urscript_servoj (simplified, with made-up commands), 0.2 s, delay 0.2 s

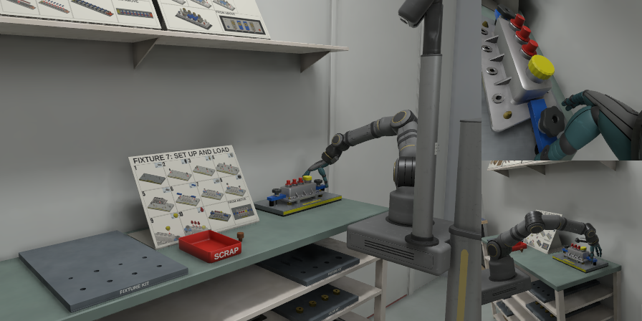R joints 63 54 57 82 -22 38 -41, 575 -150 57, 0 0 -100, 90 43 0, 81, tips 13 -11 103, 18 89 104, 4 90 105. Torso joints 536. Base. Camera -618 1314 463, 75 -65 -16, -66 -75 -1
servoj([1.0961, 0.9508, 1.0007, 1.4348, -0.3842, 0.6591, -0.7152])
rq_move(0)
set_thumb([0.013, -0.011, 0.103])
set_index([0.018, 0.089, 0.104])
set_middle([0.004, 0.090, 0.105])
set_torso([0.536])
set_base([0.000, 0.000, 0.0000])

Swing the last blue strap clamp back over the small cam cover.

servoj([1.0912, 0.9504, 0.9987, 1.4241, -0.3855, 0.6645, -0.7175])
set_thumb([0.012, -0.011, 0.103])
set_index([0.018, 0.090, 0.105])
set_middle([0.003, 0.089, 0.105])
set_base([0.000, 0.000, -0.0001])
